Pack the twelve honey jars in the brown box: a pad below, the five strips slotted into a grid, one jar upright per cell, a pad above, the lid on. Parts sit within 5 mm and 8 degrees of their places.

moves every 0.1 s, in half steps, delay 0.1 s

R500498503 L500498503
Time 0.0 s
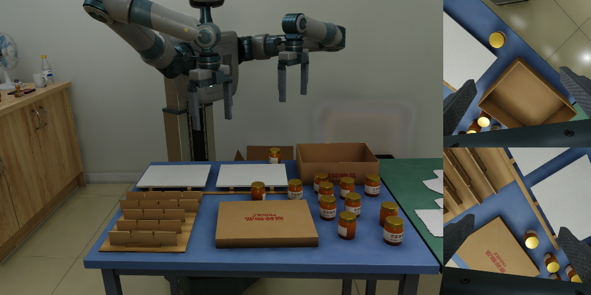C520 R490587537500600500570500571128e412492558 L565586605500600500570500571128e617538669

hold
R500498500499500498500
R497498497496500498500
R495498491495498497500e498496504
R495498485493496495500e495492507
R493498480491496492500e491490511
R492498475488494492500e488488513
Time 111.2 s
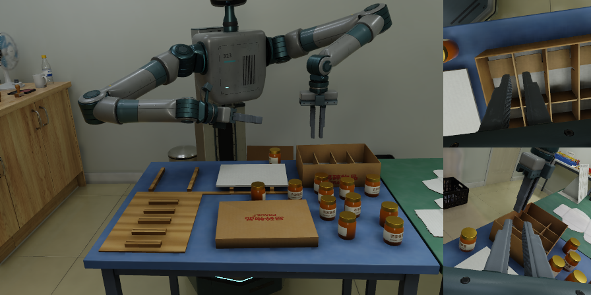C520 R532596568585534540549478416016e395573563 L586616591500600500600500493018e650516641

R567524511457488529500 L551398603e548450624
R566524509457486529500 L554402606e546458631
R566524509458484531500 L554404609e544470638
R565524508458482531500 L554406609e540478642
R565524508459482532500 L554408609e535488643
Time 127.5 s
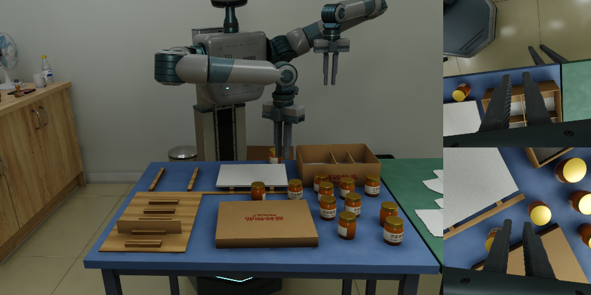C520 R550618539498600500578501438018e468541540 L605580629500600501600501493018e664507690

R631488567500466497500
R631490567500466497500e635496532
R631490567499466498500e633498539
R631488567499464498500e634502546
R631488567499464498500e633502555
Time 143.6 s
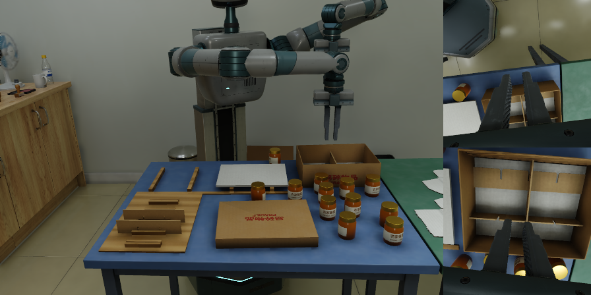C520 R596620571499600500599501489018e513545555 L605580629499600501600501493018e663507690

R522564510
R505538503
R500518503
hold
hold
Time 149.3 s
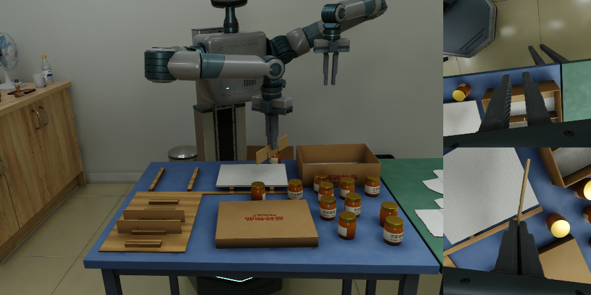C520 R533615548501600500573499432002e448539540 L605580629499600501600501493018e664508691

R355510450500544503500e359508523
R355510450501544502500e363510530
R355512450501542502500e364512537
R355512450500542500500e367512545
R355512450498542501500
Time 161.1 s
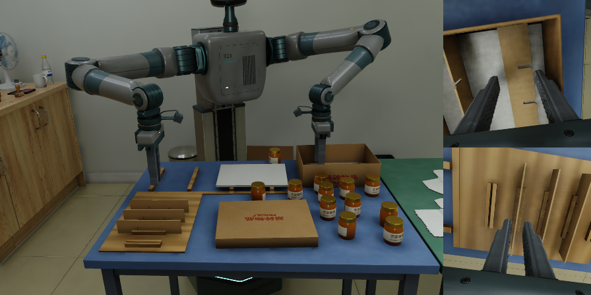C520 R444626516497600501491501400018e381547571 L587649585500600500506500600056e645536627

L503510503
hold
hold
L501500502500500500484
hold
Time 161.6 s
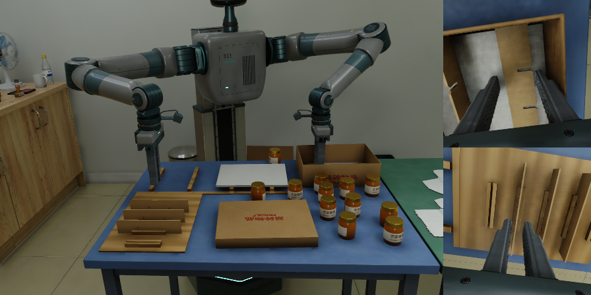C520 R444626516498600501491500400018e381547571 L587650585500600500506500600054e645537627

hold
hold
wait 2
R515494508500506497500 L501490502
R531490515499512493500 L502476499
R557484527498522488500 L503448497
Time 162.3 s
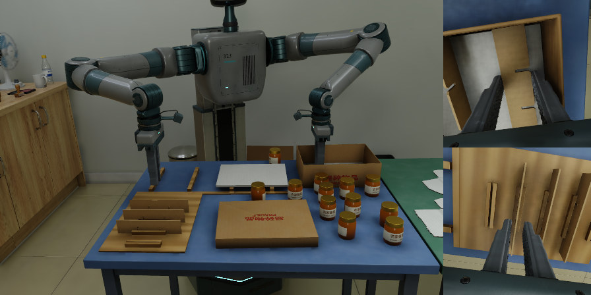C520 R445626516498600501490501401018e381547571 L587650585500600500506500600044e645536627

R575478536497530484500 L502420499
R590474544500538482500 L502388499e505432525
R601472548500542479500 L499366498e502416530
R607470551503544476500 L496358493501492504500e503418534
R611470553505544475500 L490364488502484509500e500428531
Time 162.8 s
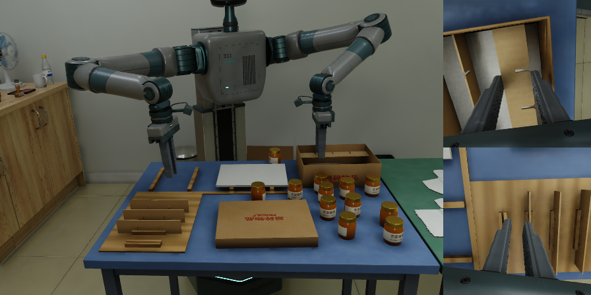C520 R460622523509600499468502405018e383546569 L587632584500600499506501600044e646523632

R611468553505544475500 L482392479505472515500
R611470553508544475500 L475424474506464519500
R611470553509544474500 L473454468505456522500
R611470553510544475500 L471474469507454523500
R611468553512544474500 L471484469508454525500
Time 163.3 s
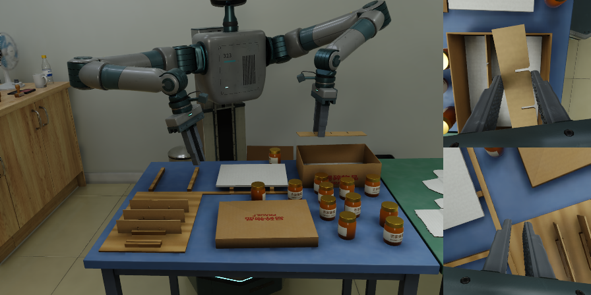C520 R482616533525597498442513420018e387546566 L583614579490599502485497599044e647517635

R611468553512542474500 L471490469509454523500
R611468553515542474500 L471490469509454523500
R611468553515542474500 L471492469512454524500e498520488
R611468553518542474500 L471492469514454522500e497520487
R609468554518540474500 L473490468517454523500
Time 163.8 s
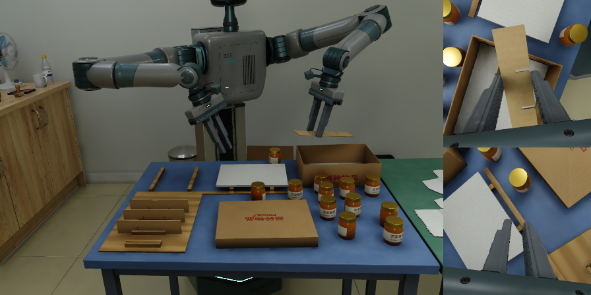C520 R504610543540591496425531441018e394546560 L577612573473596503456485589044e647521633

R609468554519540473500e550496466 L471490469517456523500
R609466554521540472500e560498465 L471490469519456523500
R611466553522538473500e560502462 L468490469519458523500
R608466553523538472500e567506464 L470488468521458522500
R608468553525536474500 L470490468524458522500
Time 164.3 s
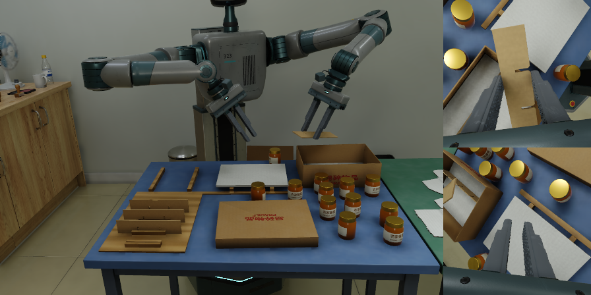C520 R525604553555584495420551468018e405545553 L572610566458590505436466569044e646526631

R608468553525536474503 L471490469524458522500
R604468551526534475500 L471488469527458522500e490526479
R596468547525530476500 L471488469527460522500
R579474540522526479500 L471488469528462521500
R561480532517520483500 L471488469528462521500
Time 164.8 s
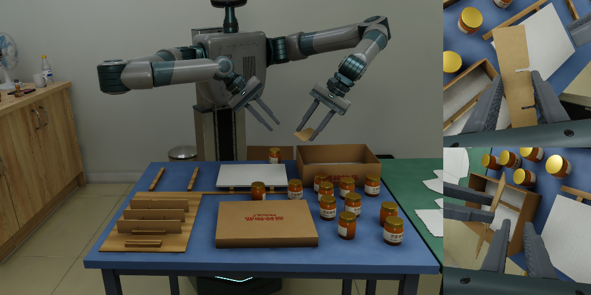C520 R546598562567574494425567497021e419548546 L566608559443582506427446541044e644531627

R539488522 L471488469530464519500
L475488471530466519500
L478490477524474516500
L483492483519480513500
hold
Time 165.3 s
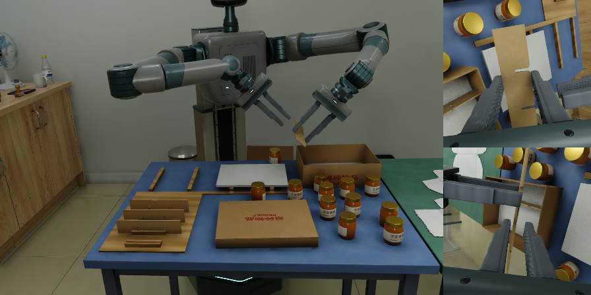C520 R552597565570571494429571506021e424550545 L561607553432573507428431512044e642536623

hold
L498498501501498502500
hold
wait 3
R498500504
hold
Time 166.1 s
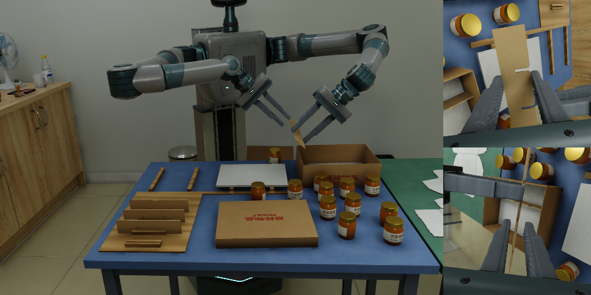C520 R552597565570571494430571506021e424551545 L560606552430571507430429507044e642537623

hold
hold
R508506501
R517516499
R533532498e539520490
R543544498e548530488
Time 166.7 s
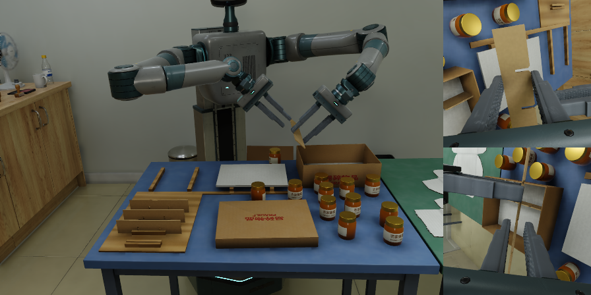C520 R554599565570571494430571506021e426552544 L560606552430571507430429507044e642537623

R544544499e548530488
R536536499e540528492
R523520502500502500500e523516493
R510510502
R503502503
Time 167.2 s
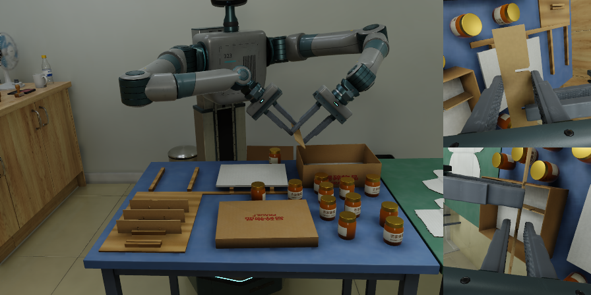C520 R561606564570571494430571506021e433556542 L560606552430571507430429507044e642537623

R500500503500500500479
hold
hold
hold
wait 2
L500498503500500500515
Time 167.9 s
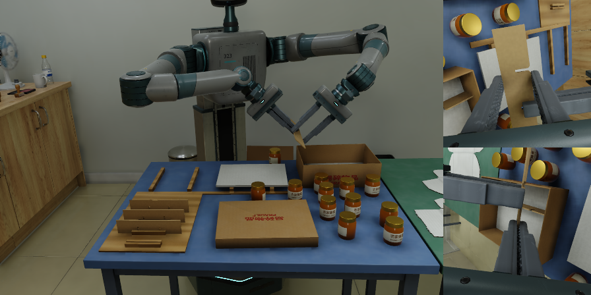C520 R561606564570571494429571506002e433556542 L560606552430571507430429507044e642537623

hold
hold
hold
L506492500
L516482500
L535466507500498500500
